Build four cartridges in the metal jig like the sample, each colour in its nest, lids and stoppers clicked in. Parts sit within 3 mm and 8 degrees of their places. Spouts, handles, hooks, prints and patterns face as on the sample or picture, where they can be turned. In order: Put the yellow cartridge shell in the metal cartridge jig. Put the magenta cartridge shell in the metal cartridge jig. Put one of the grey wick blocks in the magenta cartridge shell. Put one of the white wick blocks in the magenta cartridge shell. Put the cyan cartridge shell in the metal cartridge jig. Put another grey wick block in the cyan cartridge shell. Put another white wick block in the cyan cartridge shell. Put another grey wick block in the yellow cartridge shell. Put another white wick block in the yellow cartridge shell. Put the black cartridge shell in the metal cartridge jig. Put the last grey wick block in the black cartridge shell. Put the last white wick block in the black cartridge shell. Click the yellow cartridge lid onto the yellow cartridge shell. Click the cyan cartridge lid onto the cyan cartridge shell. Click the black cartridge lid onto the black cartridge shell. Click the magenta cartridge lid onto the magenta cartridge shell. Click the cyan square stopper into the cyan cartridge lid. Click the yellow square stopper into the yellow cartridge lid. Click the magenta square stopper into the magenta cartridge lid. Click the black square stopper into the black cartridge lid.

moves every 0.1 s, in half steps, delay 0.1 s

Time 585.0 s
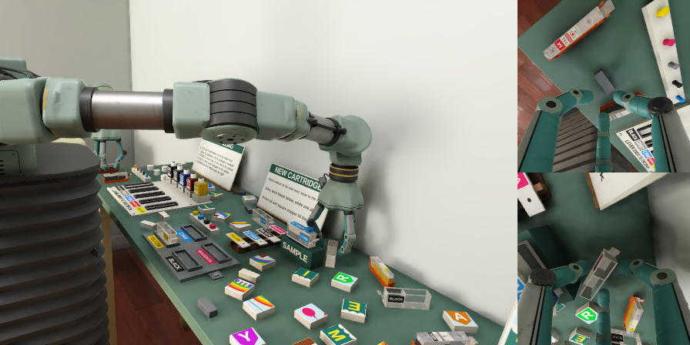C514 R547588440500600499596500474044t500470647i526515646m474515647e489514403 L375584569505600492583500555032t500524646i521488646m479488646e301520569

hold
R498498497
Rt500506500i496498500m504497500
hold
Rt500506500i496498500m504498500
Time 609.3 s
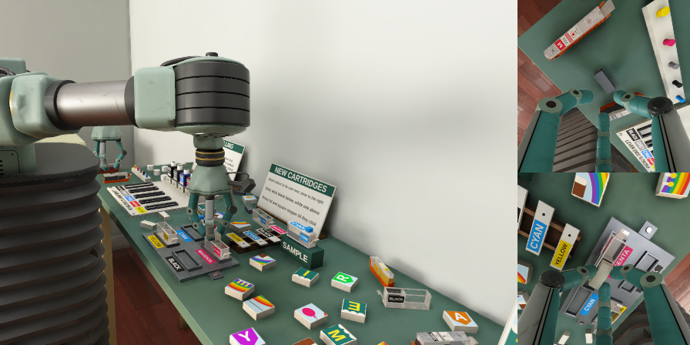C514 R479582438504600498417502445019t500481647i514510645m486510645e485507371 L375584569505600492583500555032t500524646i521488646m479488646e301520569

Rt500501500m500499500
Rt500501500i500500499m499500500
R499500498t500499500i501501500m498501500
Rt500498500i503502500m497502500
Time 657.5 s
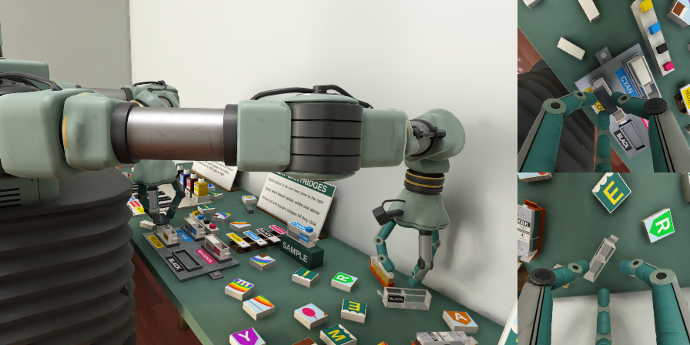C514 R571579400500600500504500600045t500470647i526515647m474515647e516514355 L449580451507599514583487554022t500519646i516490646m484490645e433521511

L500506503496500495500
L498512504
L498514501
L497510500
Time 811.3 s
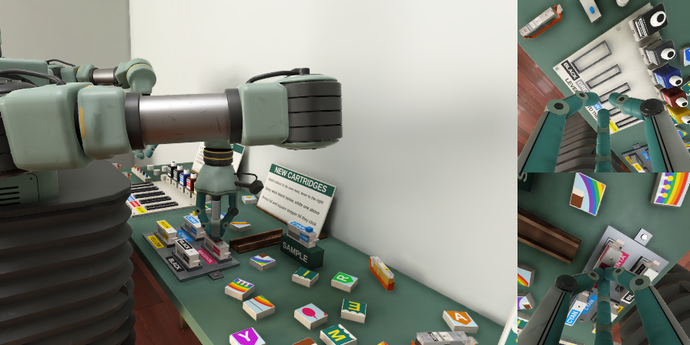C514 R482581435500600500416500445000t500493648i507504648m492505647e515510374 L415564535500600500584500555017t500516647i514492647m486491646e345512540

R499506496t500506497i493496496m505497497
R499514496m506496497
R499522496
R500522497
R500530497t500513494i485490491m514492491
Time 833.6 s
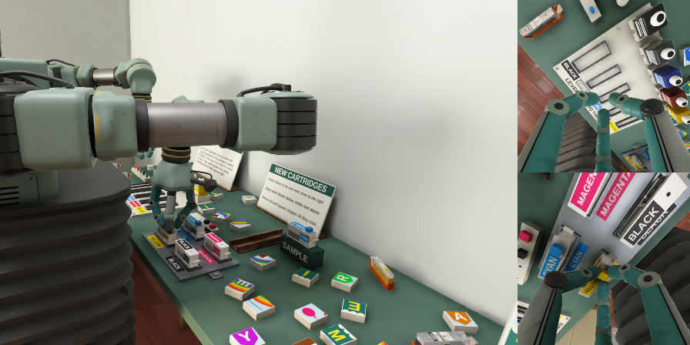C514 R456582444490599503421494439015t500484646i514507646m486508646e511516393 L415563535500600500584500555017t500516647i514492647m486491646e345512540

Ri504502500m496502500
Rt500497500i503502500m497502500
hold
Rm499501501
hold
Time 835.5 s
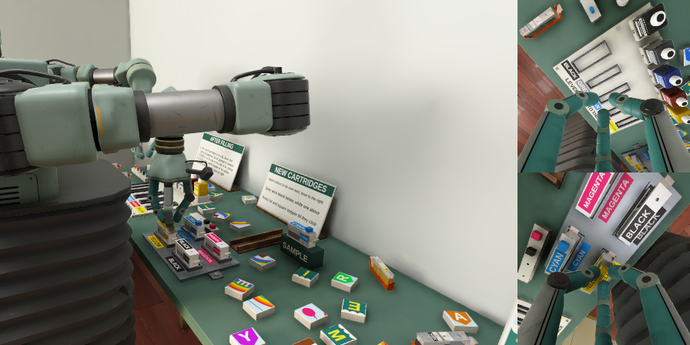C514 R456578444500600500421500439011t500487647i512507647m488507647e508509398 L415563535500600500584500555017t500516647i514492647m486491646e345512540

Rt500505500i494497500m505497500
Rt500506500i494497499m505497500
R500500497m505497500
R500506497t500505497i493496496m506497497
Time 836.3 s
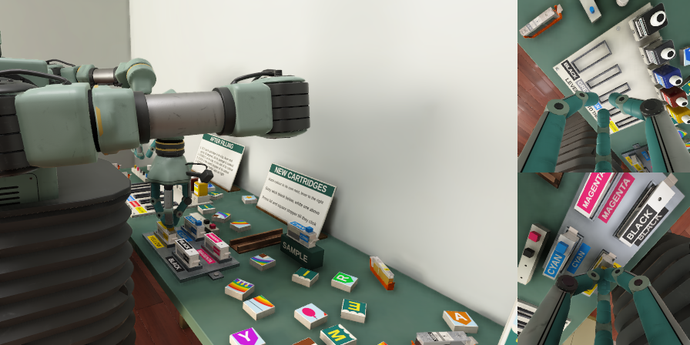C514 R456580444500600500421500439000t500493647i506504647m493504647e508511398 L415563535500600500584500555017t500516647i514492647m486491646e345511540

R500534497t500510495i489494494m510495495
R500534497t500518490i480489487m519490487
Rt500524484i472484478m527485478
Rm527485479
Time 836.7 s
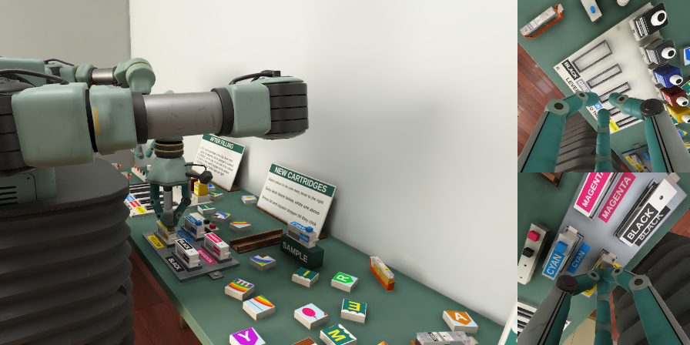C514 R455580444500600501421501439000t500493647i505503646m494503646e508511398 L414563535500600500584500555017t500516647i514492647m486491646e345511540

Rt500523485
hold
R501528494
R501512494
R502494496
R508484504
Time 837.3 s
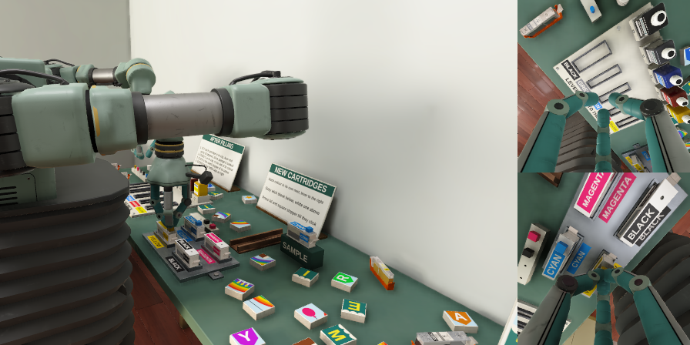C514 R456580445500600501421500439000t500494647i505503646m494503646e508511398 L415563535500600500584500555017t500516647i514492647m486491646e345512540

R518480514500502500500
R534482532500504500500
R550490547500506500500
R567496562500506500500
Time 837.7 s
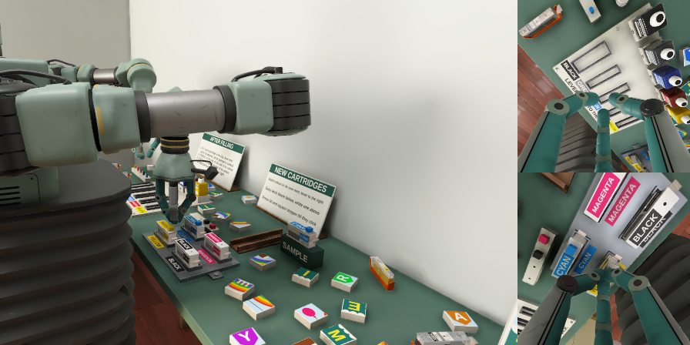C514 R459578447499600500420500440000t500494647i505503647m494503646e508509398 L415563535500600500584500555017t500516647i514492647m486491646e345512540

R573498568502506499500i473484478m526485479
R569502566502506499500t500514490i482489485m518490486
R559506556502506499500t500498497i499499496m501499496
R540518537t500487500i512507500m489506500
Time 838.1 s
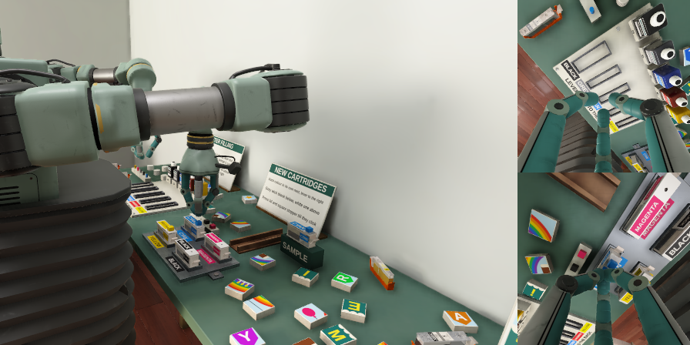C514 R471578459499600500418499443000t500494647i505503647m494503646e507508400 L415563535500600500584500555017t500516647i514492647m486491646e345512540

R522524519t500486500i513508501m487508501
R506520505t500489501m489507502
hold
R500500497t500499500m499501500
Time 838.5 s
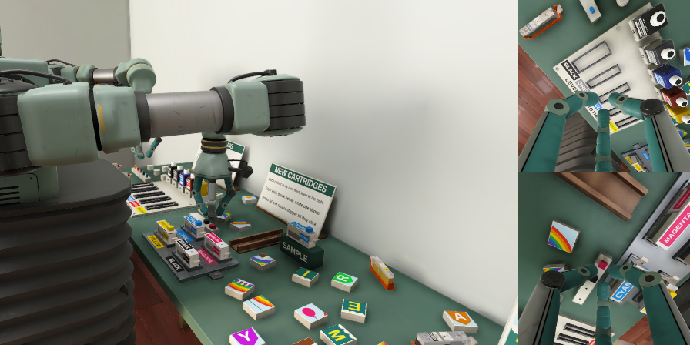C514 R477582465499600500417499445024t500479646i517510647m482509646e507511402 L415563535500600500584500555017t500516647i514492647m486491646e345512540

hold
Rt500501500i499500500m501500500
R499500498
R499510498
R499522498500502500500
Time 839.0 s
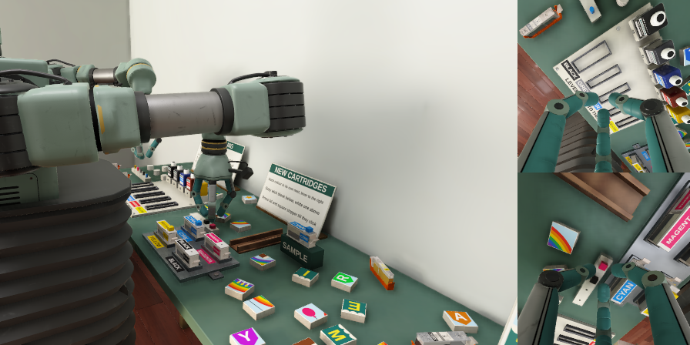C514 R477582465500600500417500445025t500480646i518510647m482510646e507511402 L415563535500600500584500555017t500516647i514492647m486491646e345512540

R499530496
R499528496
R499520496
R500510497
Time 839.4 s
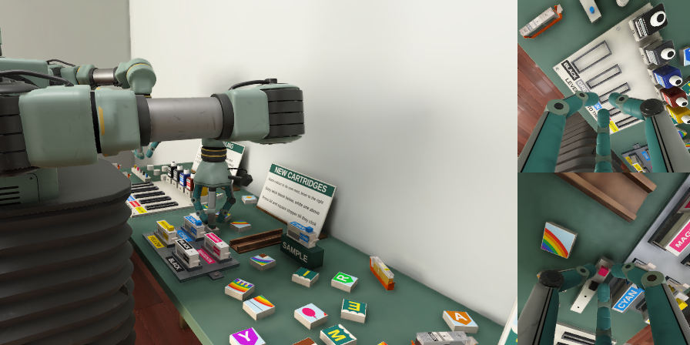C514 R477587465500600500416500445024t500480646i517510647m483510646e507514402 L415563535500600500584500555017t500516647i514492647m486491646e345512540

hold
hold
hold
Rt500505500i496497500m504498500
hold
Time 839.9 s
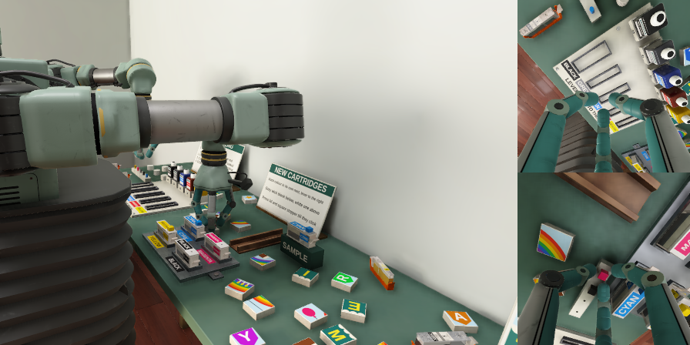C514 R477588465500600500416500445024t500480646i517510647m483510646e507515402 L415563535500600500584500555017t500516647i514492647m486491646e345512540

Rt500505500i495497500m504498500
Rt500502499i497498498m503499499
Rt500503499i496498498m504498498
Rt500501500i498499499m502499499
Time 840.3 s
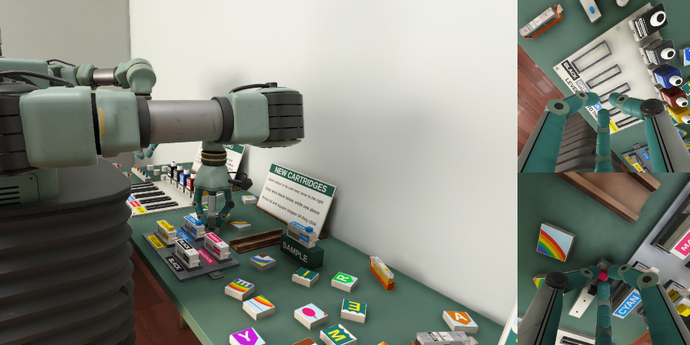C514 R477588465500600500416500445014t500485646i512507646m487508646e507515402 L415563535500600500584500555017t500516647i514492647m486491646e345512540

Rt500502499i497498499m503498499
hold
R499492498
R499480498
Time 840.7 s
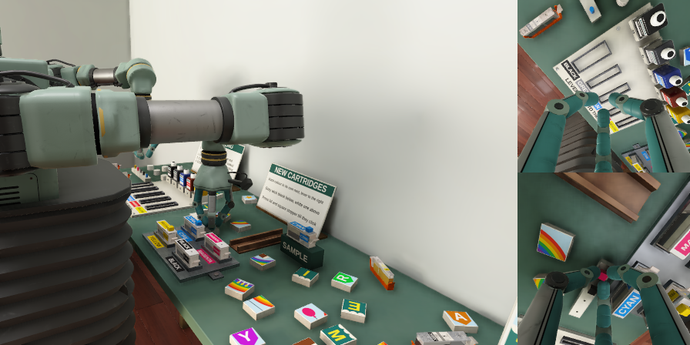C514 R477588465500600500416500445012t500486646i512507646m487507646e507515402 L415563535500600500584500555017t500516647i514492647m486491646e345512540

R499468498
R498462497
R499468496
R499480496
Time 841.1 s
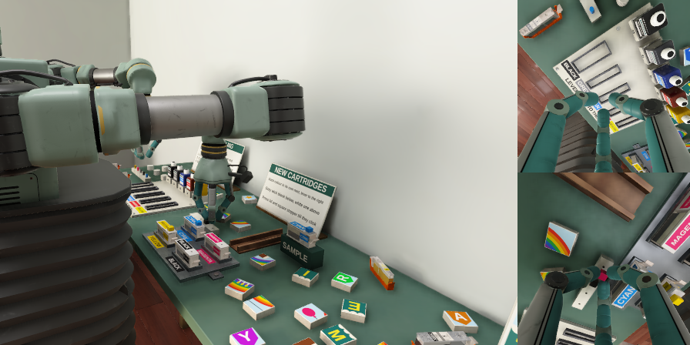C514 R477583465500600500416500445012t500486646i512507646m487507646e507512402 L415563535500600500584500555017t500516647i514492647m486491646e345512540

hold
hold
hold
R499476496
R502458489
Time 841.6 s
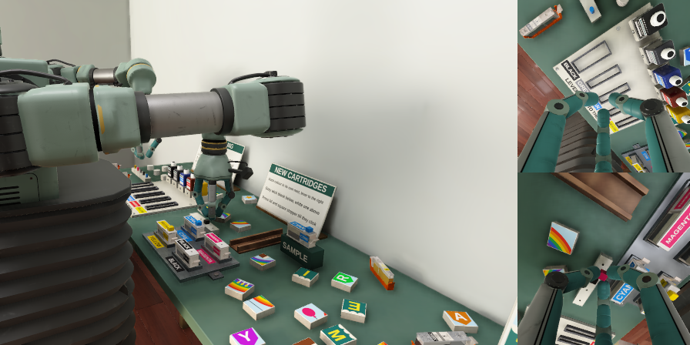C514 R477581464500600500416500445012t500486646i512507646m487507646e507511401 L415564535500600500584500555017t500516647i514492647m486491646e345512540

R509458456
R521478417501498502500
R528494387501498504500
R531498377501498504500
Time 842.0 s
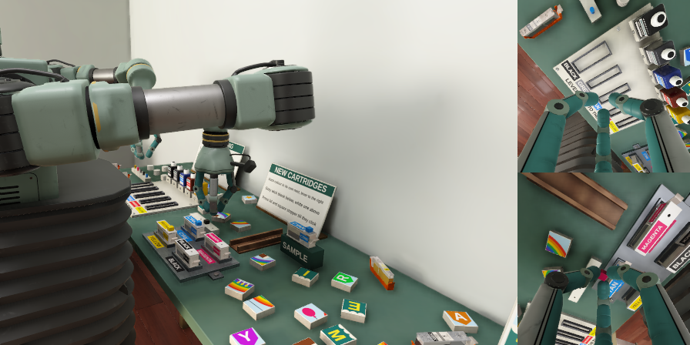C514 R479576456499600501417500445012t500486646i512507646m487507646e509507395 L415564535500600500584500555017t500516647i514492647m486491646e345512540

R527498380500498503500
R524498392500498503500
R519504416
R513508440498498501500
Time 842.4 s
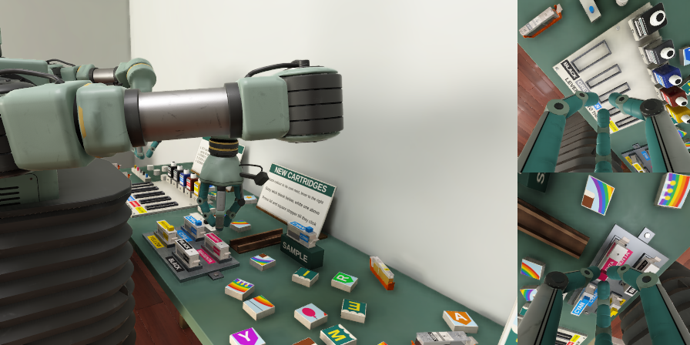C514 R484576435497600501417498444012t500486646i512507646m487507646e515507374 L415563535500600500584500555017t500516647i514492647m486491646e345512540

R508506467
hold
R501498494500500500500
hold
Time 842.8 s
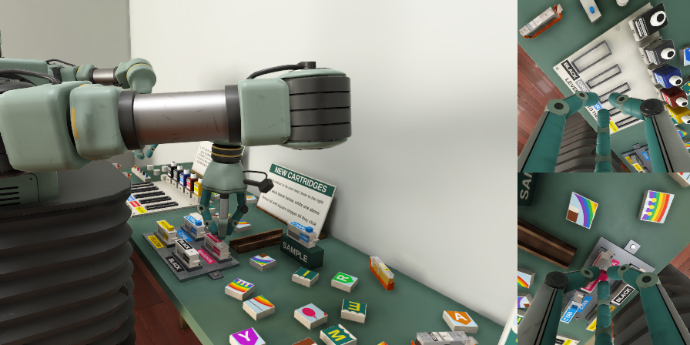C514 R485578430497600500418498443012t500486646i512507646m487507646e516508366 L415564535500600500584500555017t500516647i514492647m486491646e345512540

hold
R499510498
R499520498502500499500
R499524498
R499518498
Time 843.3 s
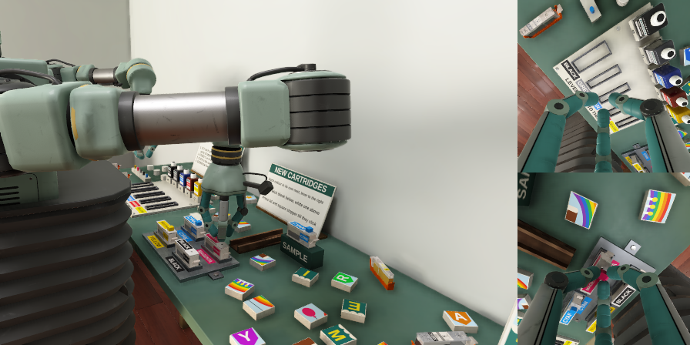C514 R485579430497600501418498443012t500486646i512507646m487507646e516509366 L415563535500600500584500555017t500516647i514492647m486491646e345512540

hold
hold
R500498497
hold
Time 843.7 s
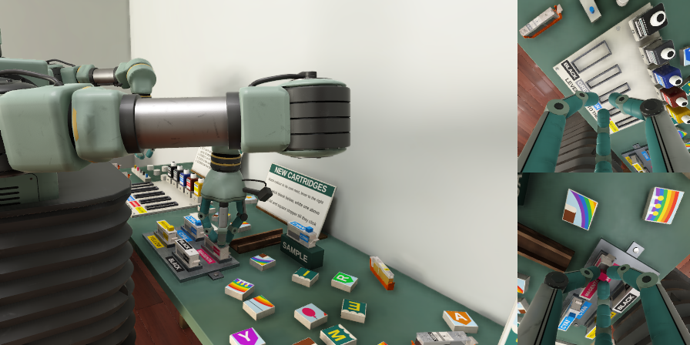C514 R485582430497600501418498443012t500486646i512507646m487507646e516511366 L415563535500600500584500555017t500516647i514492647m486491646e345512540

hold
Rt500501500i498499499m502500499
Rt500501500i499500500m501500500
Rt500498500i501501500m499501500
